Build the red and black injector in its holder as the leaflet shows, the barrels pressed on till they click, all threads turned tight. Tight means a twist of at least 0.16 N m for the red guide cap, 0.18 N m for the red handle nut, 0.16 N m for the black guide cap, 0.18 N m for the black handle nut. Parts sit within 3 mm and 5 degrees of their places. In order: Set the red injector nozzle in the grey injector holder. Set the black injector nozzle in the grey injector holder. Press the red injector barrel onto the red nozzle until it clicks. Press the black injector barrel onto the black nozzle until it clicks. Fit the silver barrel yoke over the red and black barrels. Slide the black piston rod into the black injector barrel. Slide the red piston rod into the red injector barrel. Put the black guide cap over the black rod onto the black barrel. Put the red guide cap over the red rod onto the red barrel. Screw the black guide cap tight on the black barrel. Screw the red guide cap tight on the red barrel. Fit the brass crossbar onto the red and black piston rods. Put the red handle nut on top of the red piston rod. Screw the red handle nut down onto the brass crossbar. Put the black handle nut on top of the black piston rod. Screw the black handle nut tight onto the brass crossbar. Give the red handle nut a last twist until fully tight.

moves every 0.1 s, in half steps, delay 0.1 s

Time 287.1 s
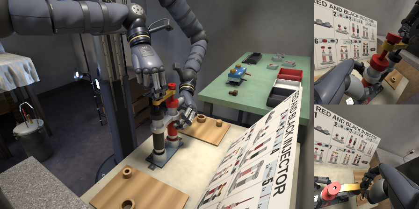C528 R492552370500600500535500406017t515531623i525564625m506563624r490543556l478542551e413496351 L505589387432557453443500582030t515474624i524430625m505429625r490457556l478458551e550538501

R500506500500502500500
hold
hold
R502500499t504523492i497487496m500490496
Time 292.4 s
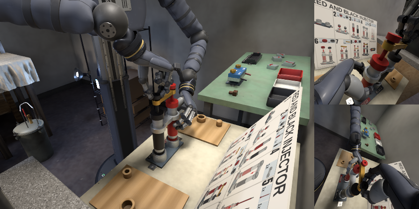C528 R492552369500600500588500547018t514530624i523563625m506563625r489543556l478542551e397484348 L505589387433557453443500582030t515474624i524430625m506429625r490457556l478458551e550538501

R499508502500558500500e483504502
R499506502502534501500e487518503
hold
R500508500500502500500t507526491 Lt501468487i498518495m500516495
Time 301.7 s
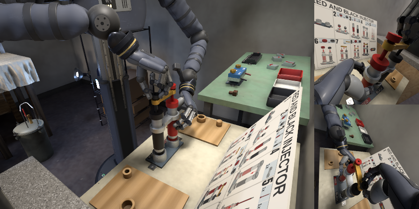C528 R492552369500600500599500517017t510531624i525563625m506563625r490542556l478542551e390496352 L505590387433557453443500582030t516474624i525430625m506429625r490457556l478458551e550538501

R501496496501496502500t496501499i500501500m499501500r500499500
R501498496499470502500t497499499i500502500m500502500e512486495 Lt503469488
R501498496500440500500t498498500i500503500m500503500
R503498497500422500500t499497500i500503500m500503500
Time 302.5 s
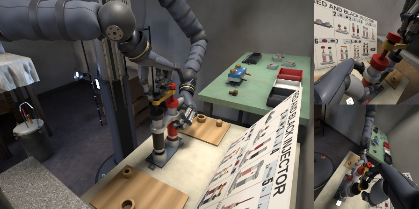C528 R492552369500600500564500577031t510525624i525571625m506570626r490541559l478541554e401496351 L505590387433557453443500582030t516474624i525430625m507429625r490457556l478458551e549538501

R500500500t503499500r500501504l500500503
Rr500500504l500500502
Rr500500502
Rt500502500i500498500m500497500r500500502l501499502
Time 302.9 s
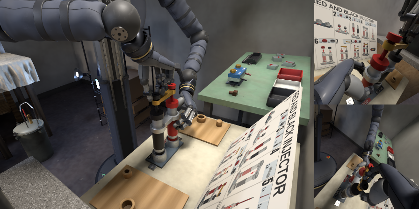C528 R492552369500600500560500580032t515523624i524570625m506570626r490541564l478540558e402496351 L505590387433557453443501582030t516474624i525430625m507429625r490457556l478458551e549538501

R501500498t500505500i500495500m500495500
R501500496m500495500r500500501
Rt500504500i500495500m500494500
Rt500504500i499500500m500499500
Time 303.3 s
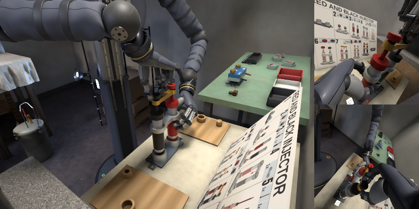C528 R492552368500600500560500580025t515527624i524567625m506566626r490540566l479539560e402496351 L505590387433557453443501582030t516474624i525430625m507429625r490457556l478458551e549538501

Rt500504500
Rt501508498i499494499m500494498r500500499l500500499
R501504498t502519494i499487497m499487495r500500497l500500497
R501506498500502500500t503529488i498482494m499482492
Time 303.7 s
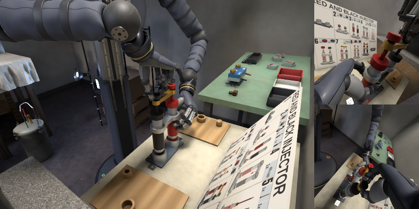C528 R492552368500600500560500580021t515530624i524566626m506566626r490540566l479539560e402496351 L505590387433557453443501582030t516474624i525430625m507429625r490457556l478458551e549538501

R498506499500532500500r500500497l501500497 Lt501469488m499516494
R496504501499568502500t504529488i497483494m499483493r500500497l501501497e447486498
R495504503500584500500r500500497
R497504503500582500500i497486495r500500497l500500498e454494502
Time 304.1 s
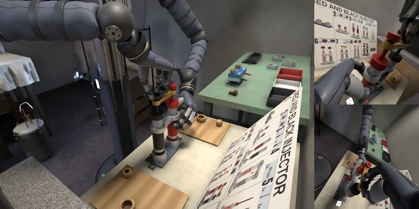C528 R492552369500600500573500568017t512531624i525563625m506564625r490540562l479539556e397495351 L506590387433557453443501582030t516474624i525430625m506429625r490457556l478458551e549538501

R499504504500574500500t511523492i496488496m501486494r500500497l500500498e466528512
R500502500501546498500t513519494i497489497m501489496l500500498
R501502498501518498500t515516495i497491497m500491496r500501498l500501498 Lt502468488i497518495
Rt516513497i498492498m500492497
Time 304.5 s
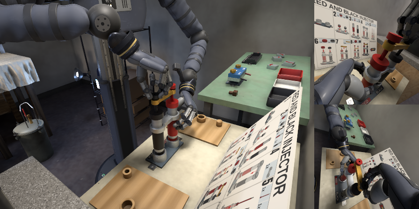C528 R491552369500600500598500519015t506532623i525562625m506563625r490540559l479540553e389498352 L505590387433557453443501582030t516474624i525430625m506429625r490457556l478458551e549538501

R500502500t514510498i497494498m500493497r499501499l500501499
R500502500499500502500t510507499i498496499m500495499
R501500498499490502500t499504499i500499500m499498500r501500500
R502498494500480500500t495501499i501501500m499500500r501500500l500499500
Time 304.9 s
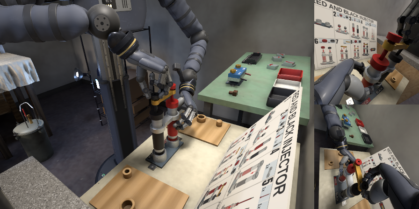C528 R491552369500600500599500517019t512529624i524563625m506564626r490541557l478541551e389498352 L505590387433557453443501582030t516474624i524430625m506429625r490457556l478458551e549538501

R502498494500486500500t496500499i500502500m500501499
R501498498500496500500t497498499i500503499m500502499
Rt499496499i500503499m500503499
Rt503492501i499508500m500507500r499499504l501499502
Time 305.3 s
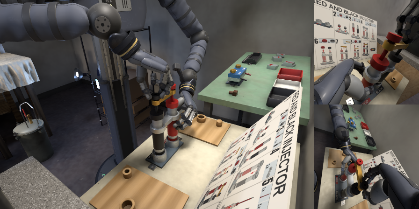C528 R492552369500600500597500526022t508529623i525566625m506566626r491541557l478540552e390497352 L505590387433557453443501582030t516474624i524430625m506429625r490457556l478458551e549538501

Rt505494501l501499505
Rt505496501i499504500m501503500r499501505l500500504
Rt504499501i499500500r500500505l500500503 Lt501469488i498517495
Rr500500504e497528510
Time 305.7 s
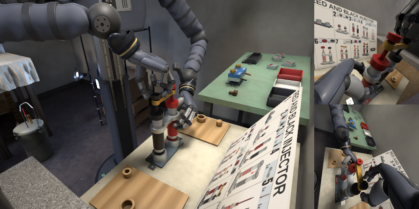C528 R491552369500600500597500526036t512522624i524573625m506573626r490541561l479539556e390497352 L505590387433557453443501582030t516474624i524430625m506429625r490457556l478458551e549538501

Rr500499503l500500502e497556520
Rt501500500e500564525
Rl500500502e503564528
Re506562531
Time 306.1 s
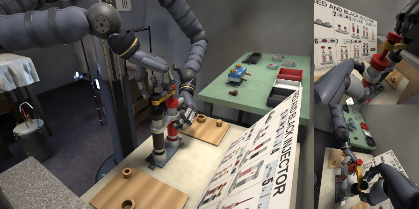C528 R492552369500600500597500526036t514521625i524572625m507572625r490540566l478539558e390507355 L505590387433557453443501582030t516474624i525430625m506429625r490457556l478458551e549538501

Re510562534
Re513562537
Re518562540
Re522560543
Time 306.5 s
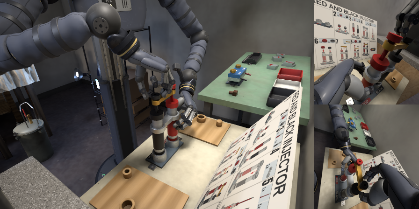C528 R491552369500600500597500526036t515521625i524572625m507572625r490540566l478539559e392521363 L505590387433557453443500582030t516474624i525430625m506429625r490457556l478458551e549538501

Re527556547
Re529552547
Re522534533
hold
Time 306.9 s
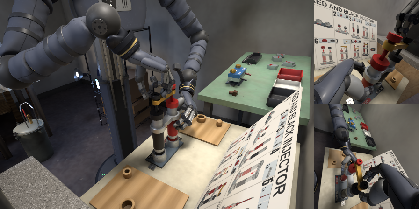C528 R492552369500600500597500526036t515521625i524572625m507572625r490540566l478539559e397533373 L505590387433557453443500582030t516475624i525430625m506429625r490457556l478458551e549538501

R501500498
hold
hold
R500480500t500496500i500504500m500504500 L499504502t500476492i498513496m499512496
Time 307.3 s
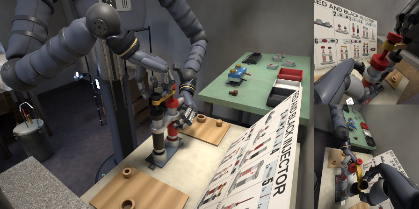C528 R491552369500600500597500526036t515521625i524572625m507572625r490540566l478539559e398535375 L505590387433557453443500582030t516475624i525430625m506429625r490457556l478458551e549538501

R501462496504504501500t500492500i500508500m500508500 Lt500492498i499504499m500504499
R503472480517522498500 L499502502t500501500i500499500m500499500
R505496466530538498500 Lt500502500i500498500m500498500
R507516460538546498500 L499500502t500503500i500497500m500497500
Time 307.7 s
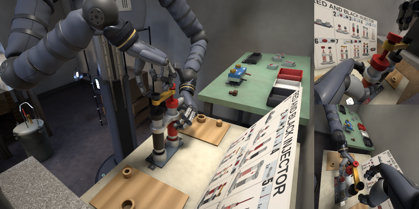C528 R492546367501600505598498519049t515515625i524579625m507579626r490540566l478539559e399533373 L505590387433557453443500582032t516476624i525429625m506428625r490457556l478458551e549538501

R505528460540550498500 L501496502t500504500i500497500m500497500
R499534467538552496500 L514486510t500510500i499491500m500491500r500502504l501502503
R495534474538550491500 L528474518t499508500i499493500m500493500l500501503
R488534484537550487500 L537460523501504496500i499496500m500497500r500502507l501502505
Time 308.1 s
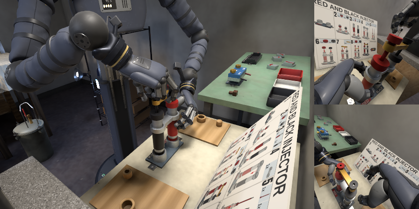C528 R493551360510594533598496481052t515514625i524580625m507580626r490540566l478539559e398538378 L507588388433558454443500582043t516481624i525423626m506423625r490457557l478459552e551537502

R481532493533550486500e466542563 L539450517502510492500r500500504l500501503
R477530500529544485500 L528446495507518483500r500500504
R478526506523536483500 L515448475511526474500l500500502e576420432
R477524508521534485500 L509448465513532468500r500500502e563420420
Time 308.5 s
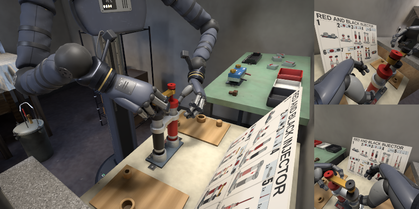C528 R490558358535580548584496446052t515514625i524580625m507580626r490540566l478539559e391546391 L514578391434563460449502586052t515487624i524419625m506420625r490459563l478460556e564524500

R471530515524538482500 L502442463514536464500t500500501r500500502e550422416
R468534520526542480500 L497434464513540460500l501500502e537426415
R472546519521536483500 L486430474510544455500r500501501e526434420
R482560514516526486500 L476426483509546453500
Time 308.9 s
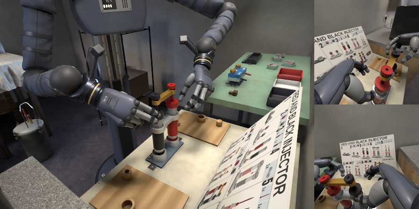C528 R486563361556567548567497426052t515514625i524580625m507580625r490540566l478539559e383552409 L516569384444580480471503596052t515487624i524419625m506420625r490459565l478460558e575508482

R490566508508516492500 L468426497505548452500
R498562501 L460428510499548450500
R505554505500500500500 L456446517496544453500
R514546510 L457466520497540458500
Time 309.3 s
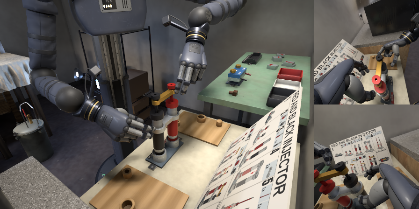C528 R483577363570557543553500415052t515514625i524580625m507580625r490540566l478539559e381554421 L510551384478598500512503599052t515487625i524419625m506420625r490460566l479460559e578495468

R521540514 L471498515500528471500
R526536517 L488526505499512487500
R526530517 L499528502
R527522516 L502512501
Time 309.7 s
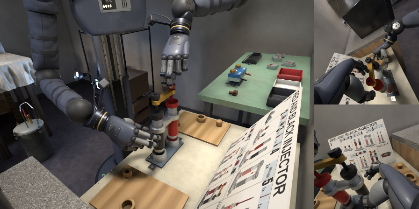C528 R487586366570557544553500415052t515514625i524580625m507580625r490540566l478539559e385555422 L504550387500600500532500595052t515487625i524419625m506420625r490460566l479460559e576493459

R518512511e505500495 L500502500
R505504503
hold
hold
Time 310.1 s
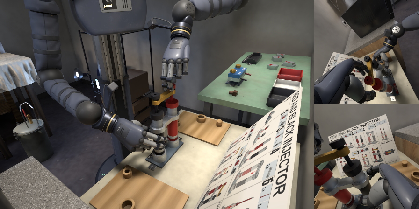C528 R491589368569557544553500415052t515514625i524580625m507580625r490540566l478539559e387555422 L505552387500600500532500595052t515487625i524419625m506420625r490460566l479460559e576494460

hold
hold
hold
R498500501
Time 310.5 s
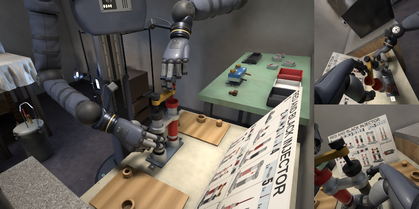C528 R491589368569557543553500415052t515514625i524580625m507580625r490540566l478539559e387555422 L505552387500600500532500595052t515487625i524419625m506420625r490460566l479460559e576494460

hold
hold
R500498500
hold
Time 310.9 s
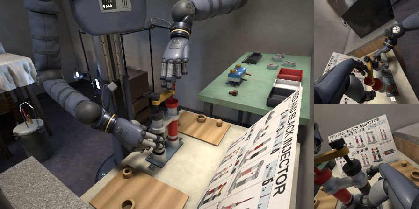C528 R490589368570557543553500415052t515514625i524580625m507580625r490540566l478539559e386555422 L504552387500600500532500595052t515487625i524419625m506420625r490460566l479460559e576494460

Rt500508500i500493500m500493500 Lt500494500i500507500m500506501
R502500501t500513500i500488500m500488500 L502500499t500488500i500512500m500512501
Ri500488500m500488500 Lt500488500i500512500m500512500
Rt501509498i500496499m499496498 L501498498t500488500i500512500m500513500
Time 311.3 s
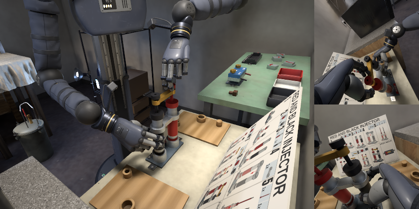C528 R491589368569557543553500415035t515522625i524572625m507572626r490540566l478539559e386555422 L505552387500600500532500595035t515479625i524428626m506428626r490460566l479460559e576494460

R501500502t502522493i499491497m499491496r500501498l501500498 Lt500496500i500506500m500506500
Rt504537485i498484495m499484493r500500497 Lt500495499i500501499m500501499
Rt505539483i498481494m499481492r500500497l501501497 L501502502t501489497i499507498m500506497r500500499l500500499
Rt505539483i498479494m499480492r500500497 L501506502t503474491i498514496m499514494r500500497l500500498
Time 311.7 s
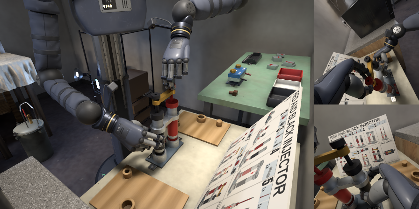C528 R491589368569557543553500415031t515525624i524571625m506571625r490540564l479539558e387555423 L505552386500600500532500595023t515472625i524434626m506434626r490460566l479460559e576493460

Rr500500497l501500498 L500508500500512500500t504463482i497522492m499521490l500500497e502488499
Rr500500497l500500498 L502506501502540501500t505462481m499520490r500500497e508456494
Rt505537484r500500497l500500498 L504506499502564501500t505463482i496521492m500519491r500500497l501499498
R501502498t505536485i497480494m500481493l500500498 L505506497500570500500t503465483m500518492r500500497l501499498
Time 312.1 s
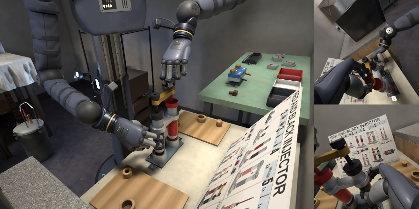C528 R491589368570557543553500415030t514526624i524571625m505571625r490540561l479540555e387555423 L505552387500600500545500589016t516468624i526436625m505437624r490460563l479460557e576489459

R501504498t504534487i497481495m500483494r500501497l500501498 L503504497500568500500t500468485i495520492m500516493r500500497l501499498
R500506500t504532488i497483495m500484495l500501498 L503504497500568500500t497472488i495517494m500513495r500500497l500500498
Rt503530489m500485495 L503504497500554500500t495476490i496515495m501510496l500500498
Rt503529490i498484496r500501499l500501499 L501504498499526502500t494479492i497514496m501508497r500499498l500500498
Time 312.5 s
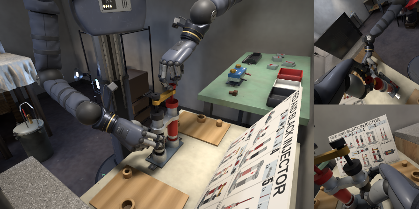C528 R491589368570557543553499415030t515526624i524571625m506570625r490541557l478541552e387555422 L505552386500600500586500551016t521468624i524435626m505439624r490460559l479459554e576483455

Rt503528490i498485496m500486495 Lt492481493i498513496m501507497l500499498
Rr499501499 L502504501502502501500t491482494i498514496r499499498
Rt502527491r499501499 Lt491483494m501506498r499499499
Rt503533488i498482495m499484494r500502499 Lt492481493m500507498
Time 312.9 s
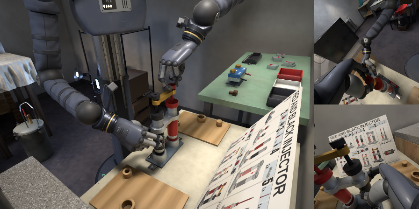C528 R491589368570557543553499415030t515525624i523571625m506570625r490542556l478542551e387555422 L505552385500600500589500546017t519469624i524435626m506439624r490459557l478459551e575484454

Rt504535486i498481494m499482493 L501502502t496490497i499507498m500503499
L501498504t501500500i500499500m500500499r501500500
L499496504501486498500t501501500i500498500m500499500
L499498504501458498500t501502500i500498500m500498500
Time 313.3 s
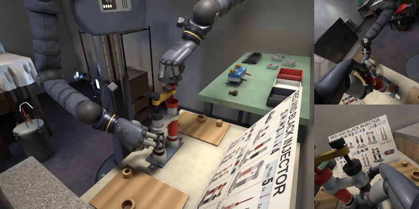C528 R491589368570557543553499415030t515525624i524570625m506570625r490543556l478542551e387555422 L505552386500600501588500547020t519470624i524433626m506437625r490458557l478458551e575484454

L499498504500438500500t500503500i500497500m500497500e509512527
L497498505500430500500t499505500i500495500m500494500r499501502l500501501e505560536
L499500502500424500500t497505500i500497500m501494500l500501503e493592533
L501500498498426499500t497503500i500500499r500501506l500501503e486584521
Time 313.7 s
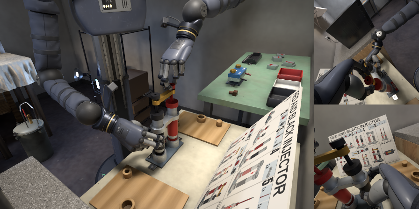C528 R491589368570557543553499415030t515525624i524570625m506570625r490543556l478542551e387555422 L505552387500600501558499582029t519475624i524429626m506431625r490459558l478459552e577488459

L501498496498454499500t497501500r500500504l501501506
L501498498498484499500m500501500r500500503
Lm500501500r500500502l500501504
Rt502535486m500483494 Lr500500502
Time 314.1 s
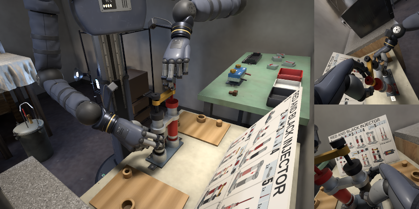C528 R491589368570557543553499415030t515525624i524570625m506570625r490543556l478542551e387555422 L505552387500600500533500595032t516477624i524430625m506429625r490460562l479460558e575499462

Lt499496500i500504500m500505500r500500503
L499500498
L497500497t500496500i500504500m500505500
Lt500496500i500504500m500505500
Lt500496500i500504500m500501500
